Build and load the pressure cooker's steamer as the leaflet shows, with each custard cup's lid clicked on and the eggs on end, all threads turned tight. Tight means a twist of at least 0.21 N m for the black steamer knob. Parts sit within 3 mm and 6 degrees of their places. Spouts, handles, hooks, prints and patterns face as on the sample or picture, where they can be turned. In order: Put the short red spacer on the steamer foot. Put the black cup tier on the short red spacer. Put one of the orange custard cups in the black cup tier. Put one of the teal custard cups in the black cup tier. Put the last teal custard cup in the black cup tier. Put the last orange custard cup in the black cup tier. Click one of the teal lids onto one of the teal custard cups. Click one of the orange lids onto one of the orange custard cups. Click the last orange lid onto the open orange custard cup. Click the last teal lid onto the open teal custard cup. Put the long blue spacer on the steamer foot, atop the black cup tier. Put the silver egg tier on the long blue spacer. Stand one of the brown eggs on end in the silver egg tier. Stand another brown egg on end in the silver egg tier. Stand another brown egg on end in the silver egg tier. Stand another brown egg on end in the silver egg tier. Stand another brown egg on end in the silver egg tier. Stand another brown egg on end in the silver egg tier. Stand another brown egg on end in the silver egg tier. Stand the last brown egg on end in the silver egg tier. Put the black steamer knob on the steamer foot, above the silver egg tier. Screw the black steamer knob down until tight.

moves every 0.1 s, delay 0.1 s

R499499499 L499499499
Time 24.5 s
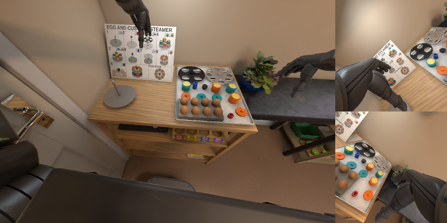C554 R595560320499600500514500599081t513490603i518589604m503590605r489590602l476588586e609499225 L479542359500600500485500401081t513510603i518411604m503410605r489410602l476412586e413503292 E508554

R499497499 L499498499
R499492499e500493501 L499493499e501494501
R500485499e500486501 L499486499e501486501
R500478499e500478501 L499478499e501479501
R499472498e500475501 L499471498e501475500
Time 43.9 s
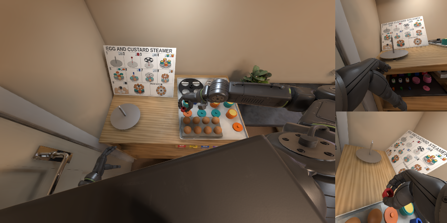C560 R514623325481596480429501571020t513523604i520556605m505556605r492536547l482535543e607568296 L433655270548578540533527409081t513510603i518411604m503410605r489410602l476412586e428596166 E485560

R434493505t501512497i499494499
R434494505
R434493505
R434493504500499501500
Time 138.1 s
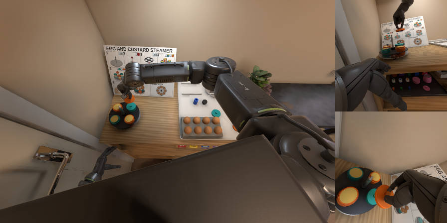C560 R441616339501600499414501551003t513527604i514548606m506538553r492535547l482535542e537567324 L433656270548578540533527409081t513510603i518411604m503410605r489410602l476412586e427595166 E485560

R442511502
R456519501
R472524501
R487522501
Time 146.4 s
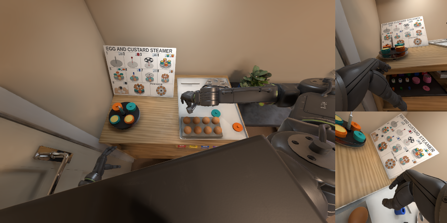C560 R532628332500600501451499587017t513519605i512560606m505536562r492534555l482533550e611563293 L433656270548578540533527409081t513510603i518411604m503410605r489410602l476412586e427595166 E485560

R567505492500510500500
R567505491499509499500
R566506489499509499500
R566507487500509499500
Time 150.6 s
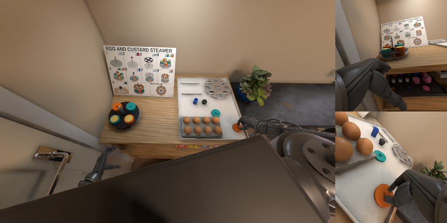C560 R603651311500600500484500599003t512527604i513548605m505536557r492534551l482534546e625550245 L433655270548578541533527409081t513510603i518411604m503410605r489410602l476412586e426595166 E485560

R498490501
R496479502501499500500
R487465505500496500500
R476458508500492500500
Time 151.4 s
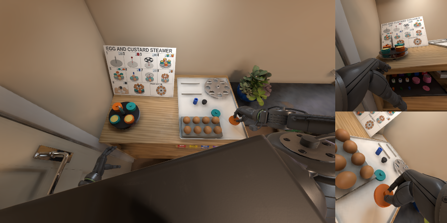C560 R586633317501600500465500594002t513528604i513549606m505537555r492535550l482534545e624535254 L433655270548578541533527410081t513510603i518411604m503410605r489410602l476412586e426595166 E485560

R435490517500478500500t501512496i502488495m500500498r500501498
R434491513500477501500t501511497i502489496
R433492510500477501500t501509497i501491497m500500498r500501498
R433493507500477501500t502511497i502490497
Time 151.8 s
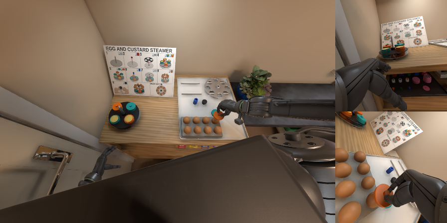C560 R561630323501600500438501578002t513528604i513548606m506537553r492536547l482535543e623540267 L433655270548578541533527409081t513510603i518411604m503410605r489410602l476412586e426595166 E485560

R433494504501477501500t501512496i502488496
R433494502501477500500t501510497i502489496
R433495500501477500500t501506498i501493497
R433495499500477500500t501505499i501494498m500500502r500499501e478551536
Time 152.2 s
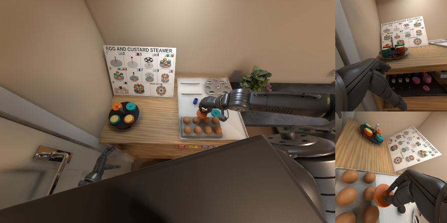C560 R537628323501600500419500558003t513527604i513548605m506537553r492536547l482535543e620556278 L433655270548578540533527409081t513510603i518411604m503410605r489410602l476412586e426595166 E485560

R433496497500476501500r500499502l500500501e471547539
R432495497500476501500m500500503
R432496497500476500500t501507498l501499501
R433496497500477500500
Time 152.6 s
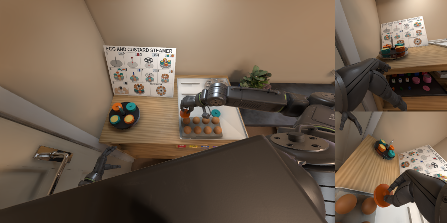C560 R517627323500600500407500536003t513527605i513549606m506537555r492535549l482535544e608573292 L433656270548578540533527409081t513510603i518411604m503410605r489410602l476412586e426595166 E485560

R433496497500477500500r500500501
R433495497500477501500i501492498
R433495497500477500500t500508498i501491497m500500499
R433495497501477500500t501509497i502490496r499500499l500501499
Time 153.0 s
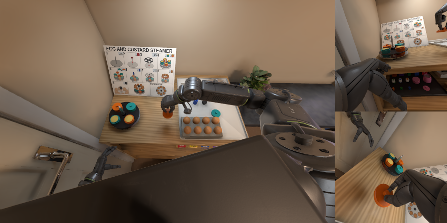C560 R490626322501600500400501505002t513528605i513548606m506537555r492535550l482534544e589583306 L433656270548578540533527409081t513510603i518411604m503410605r489410602l476412586e426595166 E485560

R433496496501477501500t501511497i502489496m500500498r499501498
R433496496501477501500t501512496i502489496
R434496496500477501500t501513496i501488496m500500498e430499522
R435495497500478501500r500500499l500500499 Le504502500
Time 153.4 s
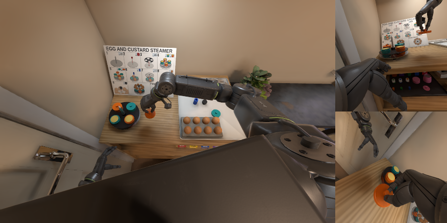C560 R470625321500600500402500480002t513528604i513548606m506537554r491536548l482535544e565586315 L433656270548578540533527409081t513510603i518411604m503410605r489410602l476412586e427595166 E485560

R439496497500479501500i502488495
R445497497501481501500
R456500497501485501500
R467503498501489500500
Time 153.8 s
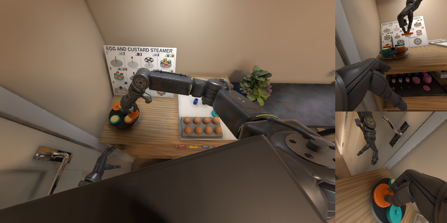C560 R448624320500600500410500456002t513528604i513548605m506537553r491536547l482535543e542584318 L433656270548578540533527409081t513510603i518411604m503410605r489410602l476412586e428596166 E485560

R480506499500493500500
R490506499
R497504499500499501500
R500502500t501508497i501492497
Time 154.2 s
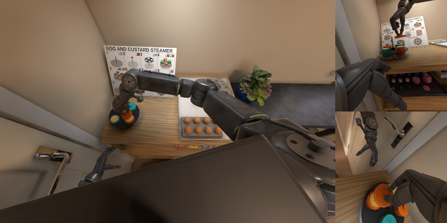C560 R444626320500600500413500451002t513528604i513548605m506537553r491536547l482535543e535584317 L433656270548578540533527409081t513510603i518411604m503410605r489410602l476412586e428596166 E485560

Rt501505499i501495499m500500501l500500501
Rm500500502r500500501
Rr500499502l501499502
Rm500500502
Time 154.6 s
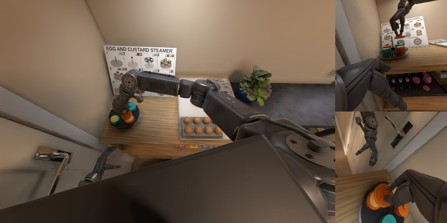C560 R444626320500600500412500452003t513528605i514549606m506537555r491535549l482534544e535584317 L433656270548578540533527409081t513510603i518411604m503410605r489410602l476412586e428596166 E485560

hold
R503499499
hold
R503499499
hold
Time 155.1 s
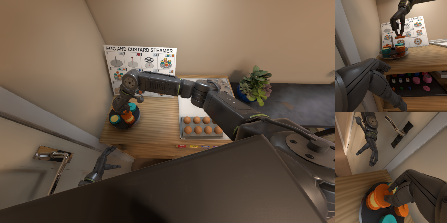C560 R444626320500600500412500452003t513528605i514549606m506537556r491535549l482534545e535584317 L433656270548578540533527409081t513510603i518411604m503410605r489410602l476412586e428596166 E485560

hold
hold
R500509500
R499518500500500501500
R498524501
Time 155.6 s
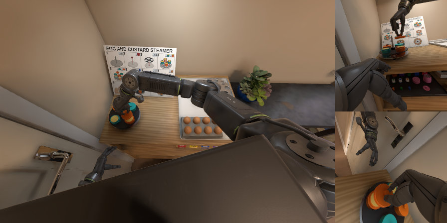C560 R444628320500600500412500452003t513528605i514549606m506537556r491535549l482534545e535585316 L433656270548578540533527409081t513510603i518411604m503410605r489410602l476412586e428596166 E485560

R498525501499500502500
R499522500
R500519500
R501516500
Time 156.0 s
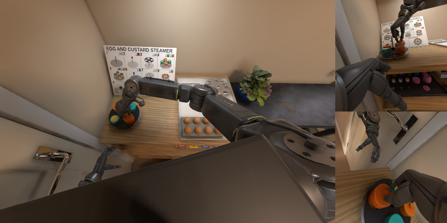C560 R443637320498600499412498452003t513528605i514549606m506537556r491535549l482534545e534589314 L433656270548578540533527409081t513510603i518411604m503410605r489410602l476412586e428596166 E485560

R501515500
R502515499i501492497r500500501
R502517499t500506498i501490497r500501500
R501514500t500509498i501491497m500500499r500501499
